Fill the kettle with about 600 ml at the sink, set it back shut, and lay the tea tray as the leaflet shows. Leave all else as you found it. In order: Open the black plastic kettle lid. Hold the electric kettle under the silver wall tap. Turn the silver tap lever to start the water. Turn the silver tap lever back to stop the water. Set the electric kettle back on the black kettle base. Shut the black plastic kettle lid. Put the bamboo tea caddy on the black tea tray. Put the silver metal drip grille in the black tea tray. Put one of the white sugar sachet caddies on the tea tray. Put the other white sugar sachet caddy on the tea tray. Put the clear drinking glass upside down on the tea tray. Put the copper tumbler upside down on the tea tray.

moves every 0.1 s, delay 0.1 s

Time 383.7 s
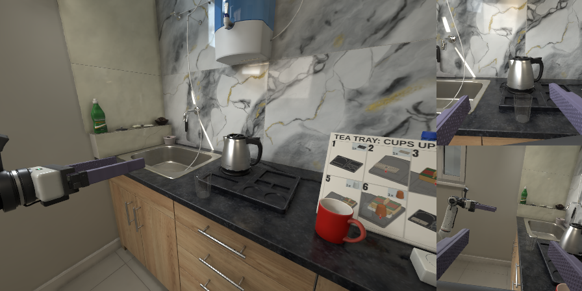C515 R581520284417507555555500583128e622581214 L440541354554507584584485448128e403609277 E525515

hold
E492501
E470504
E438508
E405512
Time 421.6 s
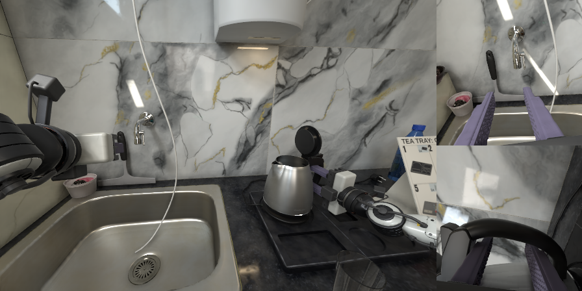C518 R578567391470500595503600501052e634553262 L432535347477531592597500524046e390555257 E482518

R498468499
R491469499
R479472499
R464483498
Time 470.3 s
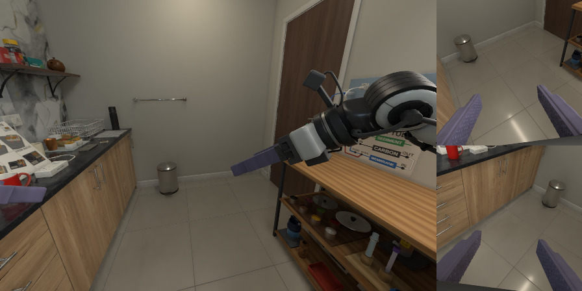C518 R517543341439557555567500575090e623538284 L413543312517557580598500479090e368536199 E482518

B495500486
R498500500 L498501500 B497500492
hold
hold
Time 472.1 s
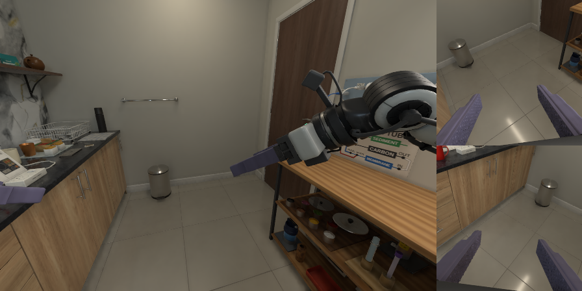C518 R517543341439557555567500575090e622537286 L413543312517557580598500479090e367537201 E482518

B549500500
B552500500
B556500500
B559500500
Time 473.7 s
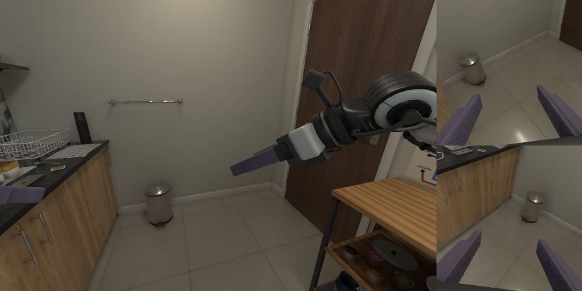C518 R517543341439558554567500575090e623537284 L413543312517557580598500479090e368537199 E482518

B572500500
B570500500
B569500500
B567500500
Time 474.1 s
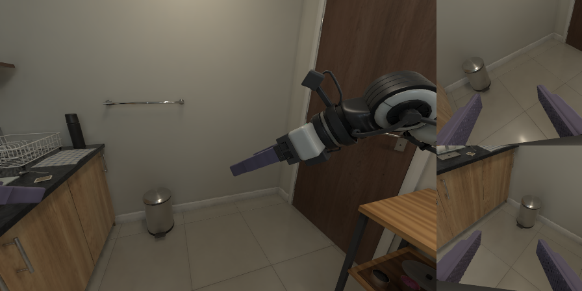C518 R517543341439558554567500575090e622537288 L413543312517557580598500479090e367537202 E482518

B565500500
B562500500
B559500500
B556500500
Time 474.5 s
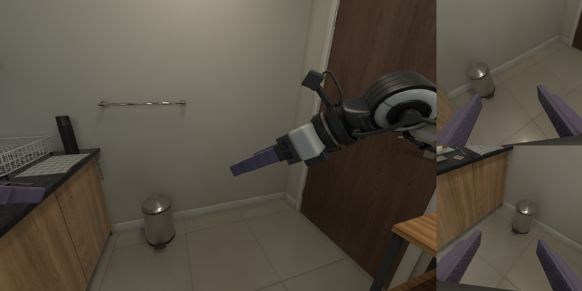C518 R517543341439558554567500575090e623537284 L413543312517558580598500479090e368537199 E482518

B553500500
B550500500
B546500500
B541500500
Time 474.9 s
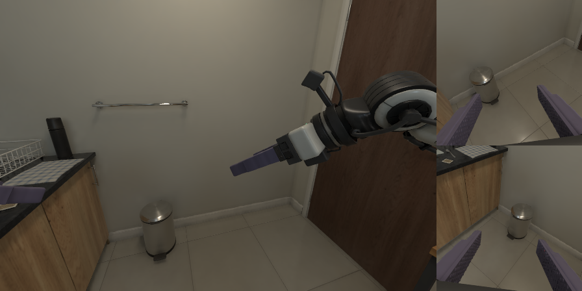C518 R517543341439558554567500575090e622537286 L413543312517558580598500479090e368537201 E482518

B537500500
B533500500
B529500500
B524500500
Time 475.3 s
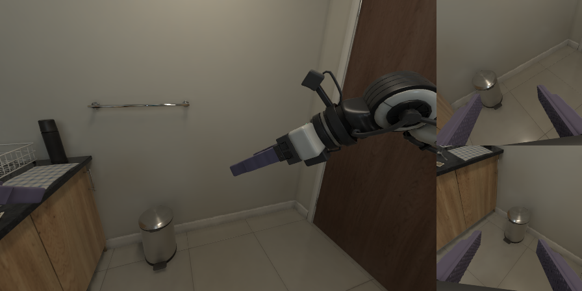C518 R517544341439558554567500575090e622537285 L413543312517558580598500479090e368537200 E482518

B519500500
B514500500
B509500500
B504500500
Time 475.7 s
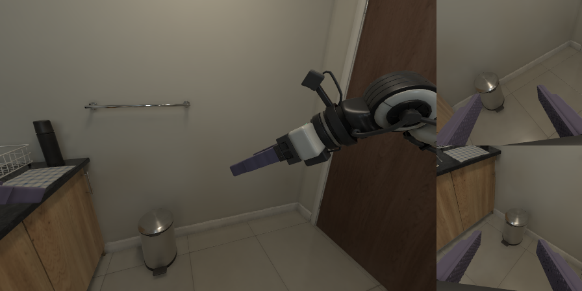C518 R517543341439558554567500575090e623537284 L413543312517558580598500479090e368537199 E482518

B503500503
B508500510
B515500520
B523501530
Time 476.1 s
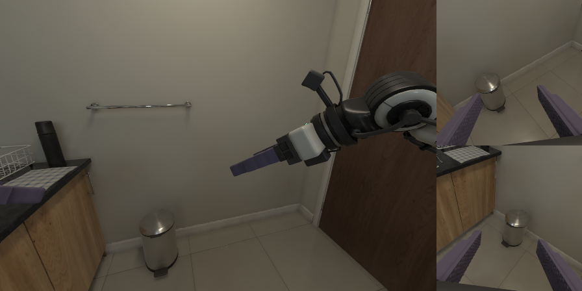C518 R517543341439557555567500575090e622537286 L413543312517557580598500479090e368537199 E482518

L499501500 B529501539
R498500501 B535501546
B541502554
L499500500 B546503561
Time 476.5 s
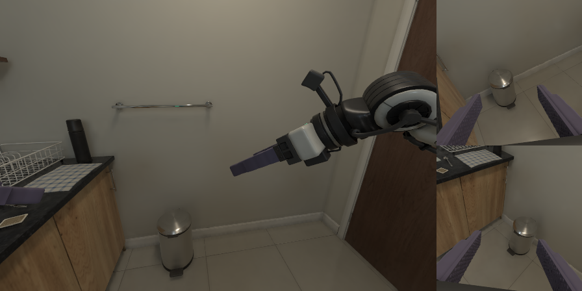C518 R517543341439557555567500575090e620537289 L412543312517557580598500479090e367537198 E482518

B550503566
B553503571
B556504575
R499500500 B558504578
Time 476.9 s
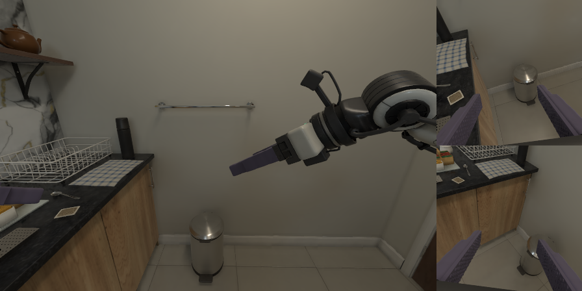C518 R517543341439558554567500575090e619537291 L412543312517557580598500479090e367537197 E482518

B560504579
B560505579
B559505579
R499500499 B557504577
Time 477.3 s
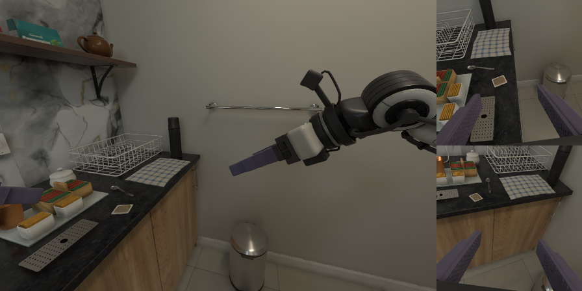C518 R517543341439558554567500575090e619537291 L412543312517557580598500479090e367537197 E482518

B555504574
B552503569
B548503564
B543502559
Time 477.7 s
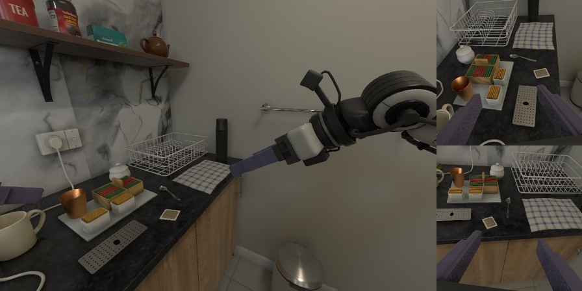C518 R516544341439558554567500575090e620537289 L412543312517557580598500479090e368537197 E482518

B538502552
B533501544
R501499500 L501500500 B527501535
B520501526
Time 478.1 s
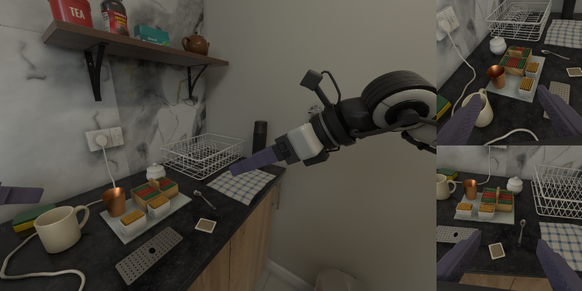C518 R516544341439558554567500575090e621537287 L412543312517557580598500479090e368537198 E482518

R501499499 B512500517
R502500498 L501499500 B505500508
hold
hold
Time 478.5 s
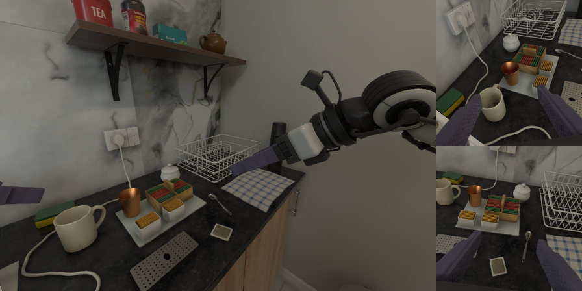C518 R517544341439558554567500574090e623537284 L413543312517557580598500479090e368537199 E482518

hold
hold
E505500
E523502
E552506
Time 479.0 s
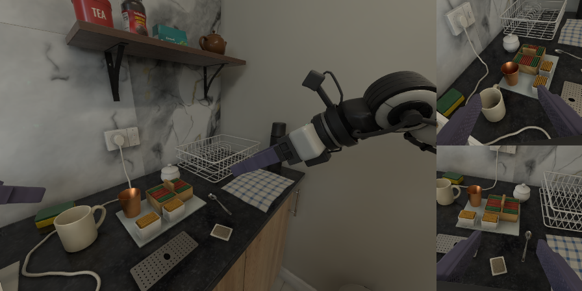C518 R520544340440557556569500573090e624537280 L415543315519557580597500477090e368537203 E483518

E586511
E615514
E634516
E642517
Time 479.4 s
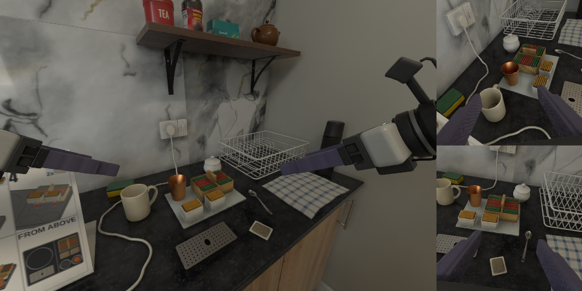C521 R567542321470558576593500536090e636536222 L461542343551557564578500437090e370535262 E509521

E637517
E620515
E591511
E556507
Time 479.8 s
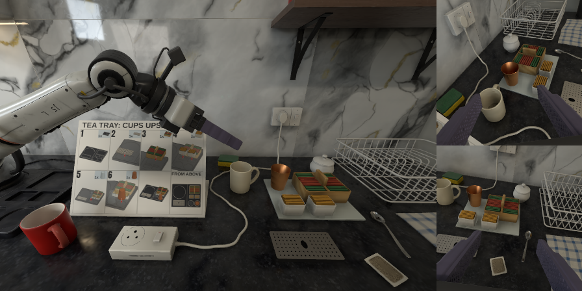C525 R604541277510558581599500487090e617535158 L522540348576557531538500408090e403534320 E537525

hold
hold
hold
hold
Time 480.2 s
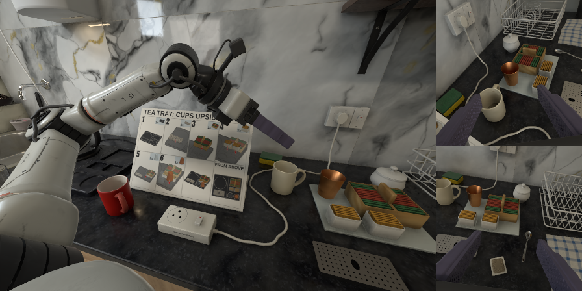C526 R610540263522558579596500473090e606534142 L538540343579557521525500403090e417534333 E545526

hold
hold
R502504510500500500497 L507508493500503501500
R504508521 L515518486500507502503
R507513531499500500500 L524527479500510503500
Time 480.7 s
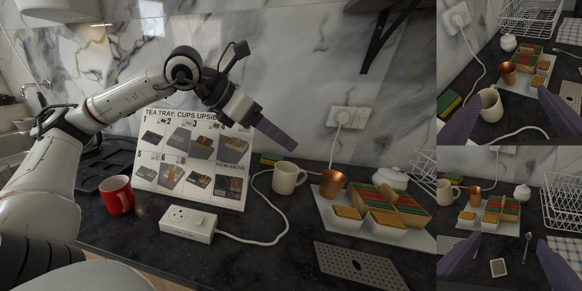C526 R611542267522558579596500473090e608533146 L541544340579559517520501402090e419533334 E545526

R509516538499501500500 L528532474499511503504
R509517543499501500491 L528535470499512503500
R509517544499501500486 L527536469500511503500
R509517544499501500500e508495539 L526537468500510502500e525499509
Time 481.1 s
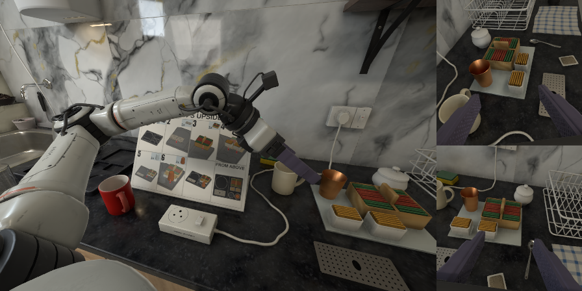C526 R615549285522560577596500473073e613531162 L554559328578563503503501400094e429533338 E545526

R509518544499500500495e506496539 L525536468500510501503
R510517544499500500500e504499540 L524536468500510501500
R510518544499501500495e502501541 L524536468500509501500
R510517544 L524535469500509501500
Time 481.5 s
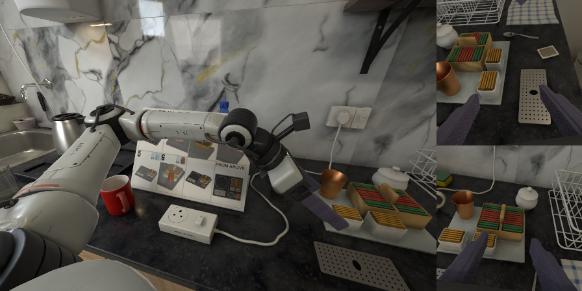C526 R619557304522562575596500472063e615530181 L565575313576565492488501401097e442534342 E545526

R509517544500501500495 L520532470500510501505
R509517544499500500500 L511523478499510500500
R509517544499500500495 L503512487499508499500
R509516543 L499504495
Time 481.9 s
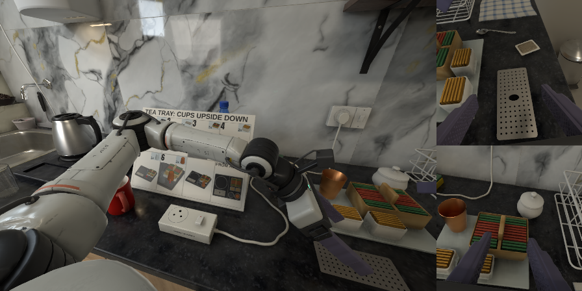C526 R623565324521564574596500472053e613532200 L570585304574565481474500403102e450538343 E545526

R509515539500501500500 L499501499500502499500
R507512531 L500500500
R504508522500501500500
R503503511
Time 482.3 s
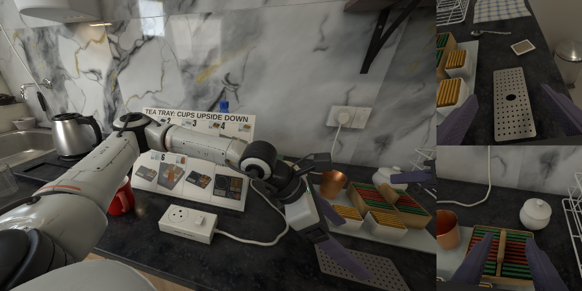C526 R625571338522564573596500471053e609535214 L570585303574564479473500404102e450539343 E545526

R501500503500500499497
R500500500500500499497
R500500500
R500499500500500500497
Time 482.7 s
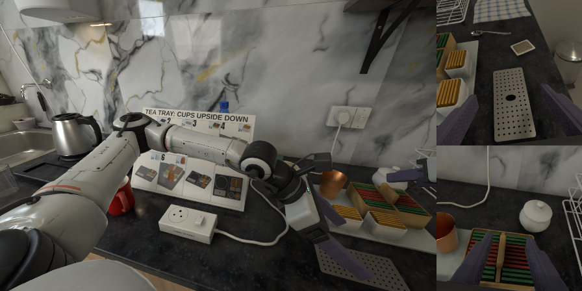C526 R626571339523564573596500471050e608535215 L570585303574564479473500404102e450539343 E545526

hold
hold
hold
R497505503500498500500 L504507499
R494511506500497500500 L509514498
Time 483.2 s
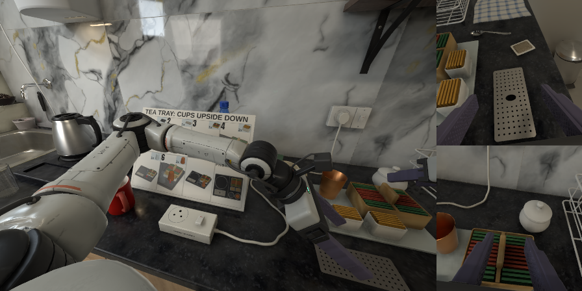C526 R626571339522564573596499471050e608536215 L570586303574564479473501404102e451539343 E545526

R497518508 L512519497
R501521509 L513520497e514504501
R503520510 L512518497e515506500
R503519510 L510516497e512507500
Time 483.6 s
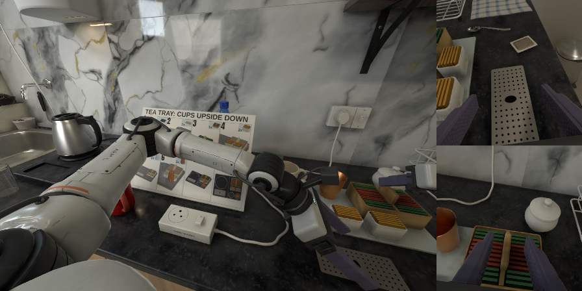C526 R625579343520564574596500474050e607540218 L576594302574564479473500404102e457542344 E545526

R502515509 L508514498
R501512507 L507510498
R501505504 L504505499
R501502501 L501502499
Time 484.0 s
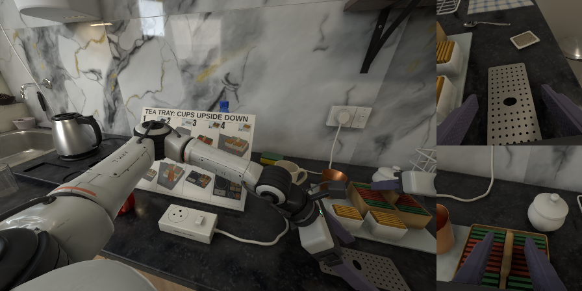C526 R626584346520564574596500474050e605543222 L579599301574564479473500404102e461544343 E545526

R500500500
R500500500500500500460 L500500500500500500460
R500500500500500500460 L500500500500500500460
R500500500500500500460 L500500500500500500460
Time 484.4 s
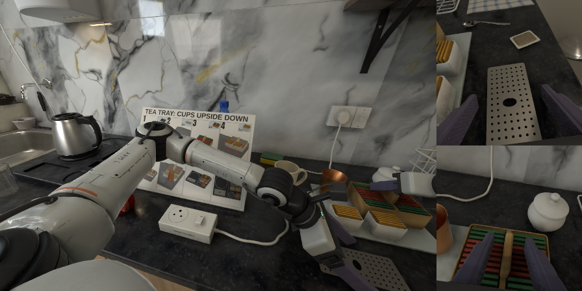C526 R626584346521564574596500474050e605543222 L579599301574564479473500404102e461544343 E545526

hold
R500500500500500500467 L500500500500500500460
L500500500500500500460
L500500500500500500490
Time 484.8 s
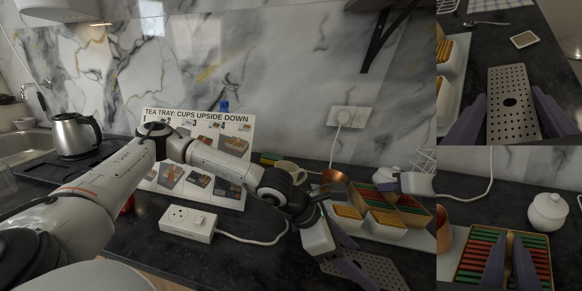C526 R626584346520564574596500473012e605543222 L579599301574564479473500404072e461544343 E545526

L500500500500500500490
L500500500500500500490
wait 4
R500489500 L500488501
R500477499 L498475501
R499465497501499500500e501482497 L489467504500497502500
R498462492501498500500e503479494 L478467509500494505500
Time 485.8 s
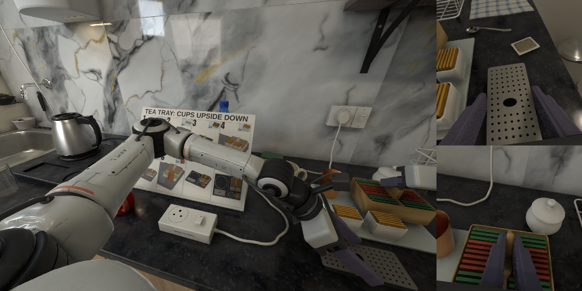C526 R626577346520564574597500474012e605539221 L577591302574565481475500403072e458540343 E545526

R497466478500497500500 L465475514500490508500
R495475464500497500500 L454483518500488510500
R493480456 L449486520500487510500e461485494
R492484453 L449487520500486510500
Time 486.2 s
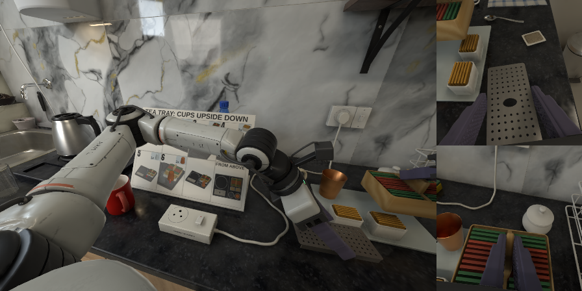C526 R623564329518564575597500477012e611533207 L556581310566575495494498400072e444533342 E545526

R492486452 L449487521500485510500
R492487452 L450485522501485510500
R492486452 L451483522501485508500
R492486452 L453481523501484505500
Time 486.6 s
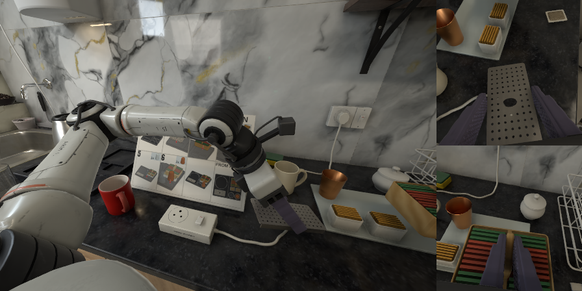C526 R620559311518564575597500477012e615531187 L537575319557582507514499401072e428531338 E545526

R492485452 L455478525501484503500
R492486452 L456475527501484501500
R491485453 L459473528502483499500
R489485454499501501500 L460471529503483497500
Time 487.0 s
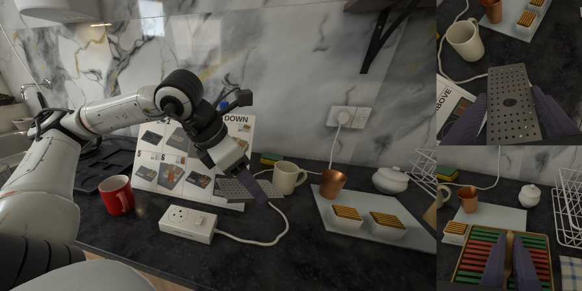C526 R616552290518564575597500477012e615531168 L518564330553582523538501407072e414535331 E545526

R489484454 L461471528504482496500
R489483454500502500500e489500462 L460473528504482495500
R488483456e488501464 L458475527504482495500
R488484459500502500500e488502469 L456477527504482495500
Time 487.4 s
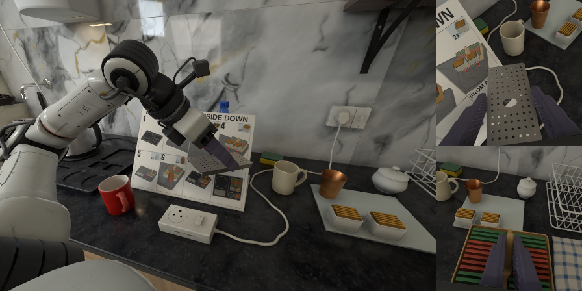C526 R611545270519564575597500475012e610531152 L500552342551576540561502421072e403541324 E545526

R491488468 L454479526504482495500
R494491477 L451482525505482496500
R497495488 L449486524505482497500e489520486
L447488522505481498500e491521489
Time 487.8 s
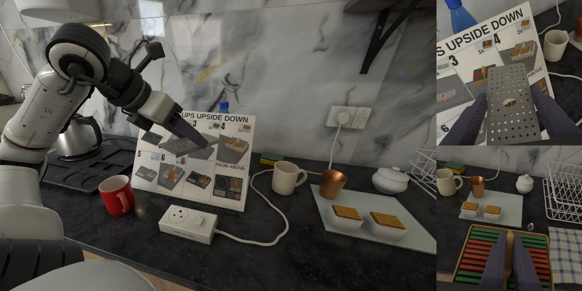C526 R608541260520564574597500474012e607533144 L476544353541569560581502442072e396550317 E545526

L446491521505481498500
L445493520505482498500
R500499500500501500500 L444494519504482498500e485515477
L444496519504481498500e483507471
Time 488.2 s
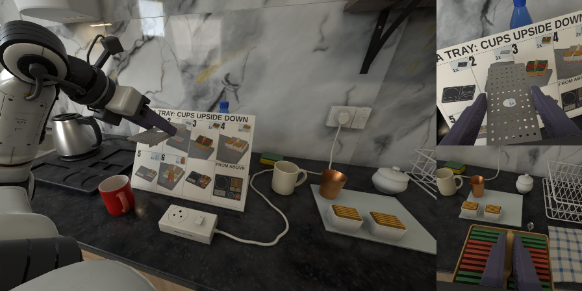C526 R608541260521564574596500473012e607533144 L452541362525563573594501466072e391558309 E545526

L446497518503481499500e481504469
L447498517502481499500e482498468
L449500516501481499500e482493466
L451503514501481499500e484489465
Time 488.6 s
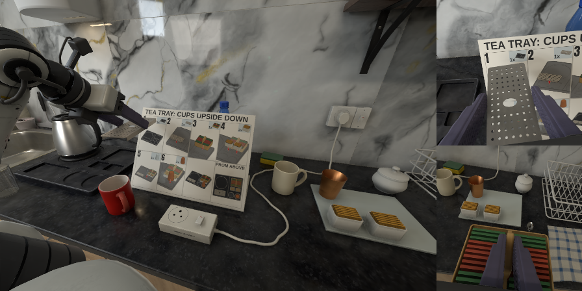C526 R608541260521564574596500473012e607533144 L432541368507561579600500491072e384557295 E545526

L454505513500482498500e489489472
L456507512498482498500e494491484
L459509510497482498500e497490491
L463511509496482498500e496484490
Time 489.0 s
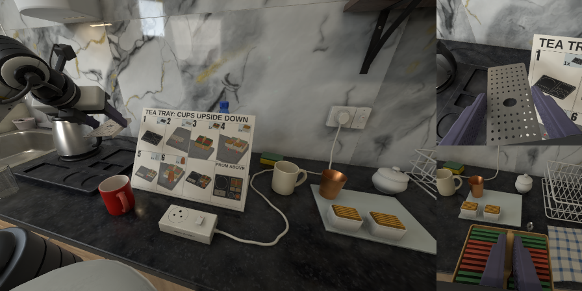C526 R608541260521564574596500473012e607533144 L412544374488564576598497518072e380553287 E545526

L465513508495482498500
L467514507494482498500
L468515507494483498500e500484502
L469516507494483499500e500482500
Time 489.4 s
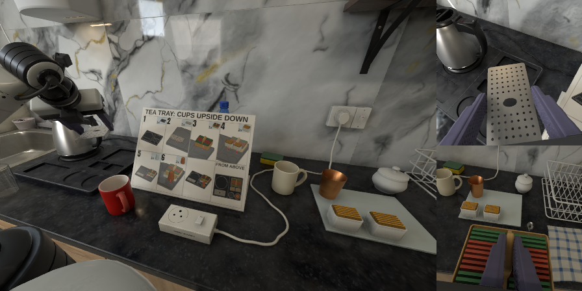C526 R608541260521564574596500473012e607533144 L398550377471571564590497544072e379546286 E545526

L468517506495482499500
L467518506497482499500
L465520506498482500500
L464521505499482502500
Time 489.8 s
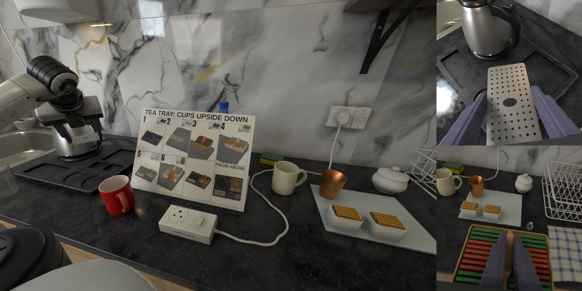C526 R608541260521564574596500473012e607533144 L383559380456575549574499567072e380542288 E545526

L464522505500482503500
L464523505501482504500
L464523504502482505500e502503507
L464524504503483505500
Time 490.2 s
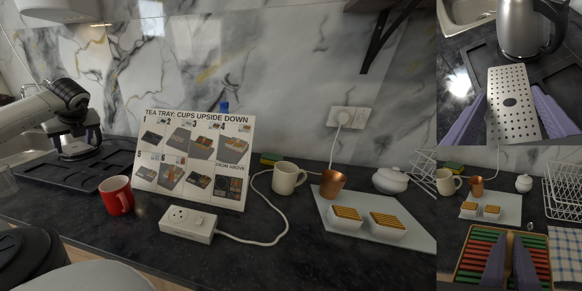C526 R608541260521564574596500473012e607533144 L364570383438571534550502587072e381541291 E545526

L465524504504484505500
L467522503504484505500
L474518502503487504500
L482513502502492503500
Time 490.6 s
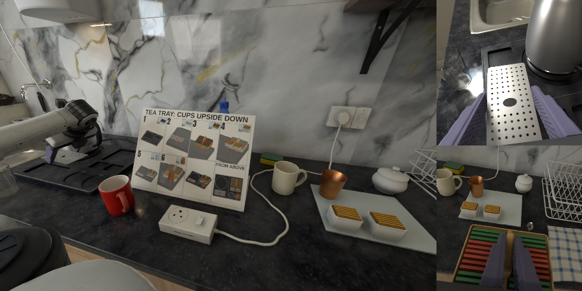C526 R608541260521564574596500473012e607533144 L352579384428566523531500595072e383541295 E545526

L491506501501496502500
hold
hold
hold
hold
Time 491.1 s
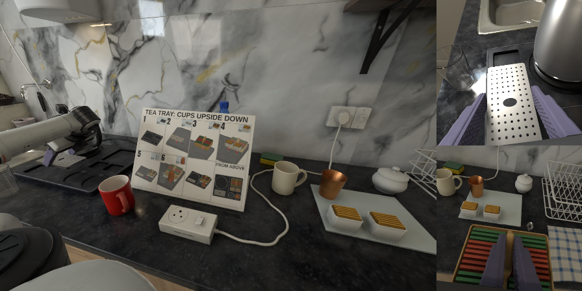C526 R608541260521564574596500473012e607533144 L350580384426564521527500596072e383541297 E545526

L490502503
L478504506
L472505507
L470505508
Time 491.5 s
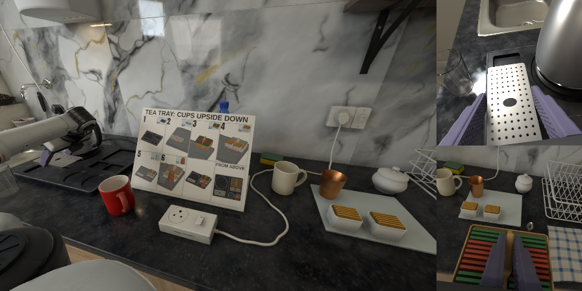C526 R608541260521564574596500473012e607533144 L342582386426564521527500596072e384541297 E545526

L469505509
L468505509e503505507
L468505509e505505510
L470507509e506503512
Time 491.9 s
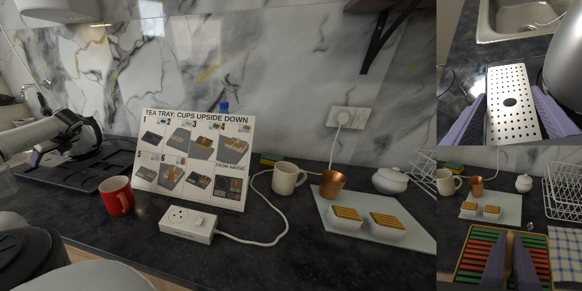C526 R608540260521564574596500473012e607532144 L326584390426565520527500596072e386541301 E545526

L477511506e504505509
L486517504
L493520502
L499519501
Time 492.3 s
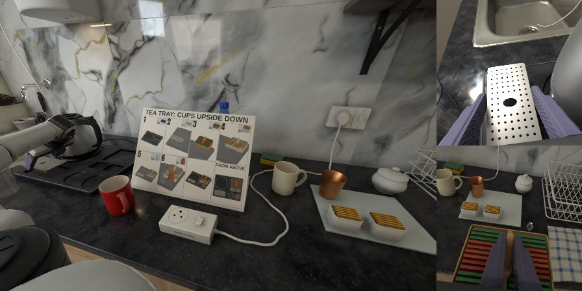C526 R608541260521564574596500473012e607533144 L320592392426564521527500596072e387544305 E545526

L500516500500500499500
L500512500500500499514
L500506500
L501504500
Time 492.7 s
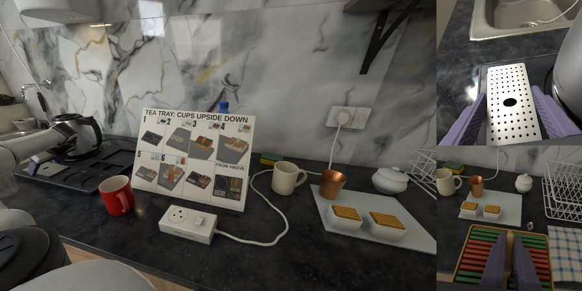C526 R608542260521564574596500473012e607533144 L320596392426564521528500596072e387545305 E545526

hold
hold
hold
L504494499
L508482498
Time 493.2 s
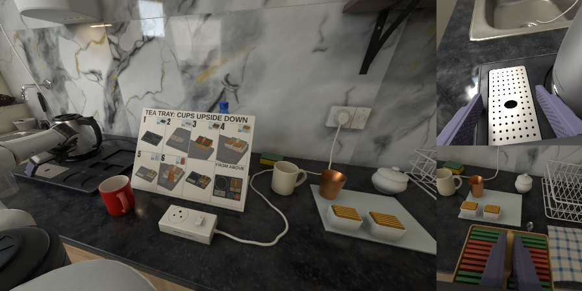C526 R608541260521564574596500473012e607533144 L322595392426564521528500596086e387544304 E545526

L511472496
L515469495
L519469493500502500500e494496489
L524470489499504500500e492498483
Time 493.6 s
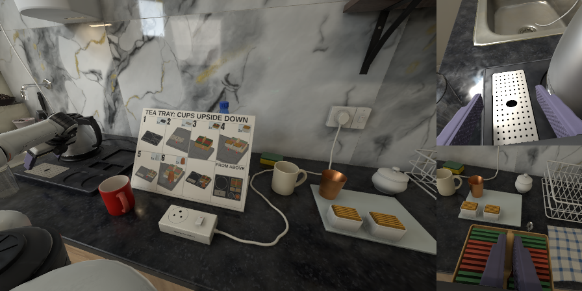C526 R608541260521564574596500473012e607533145 L327583390427565522528500596086e385542300 E545526

L530478481499509499500
L536488474499514499500
L538494469499517499500
L540496469499518498500e489505447
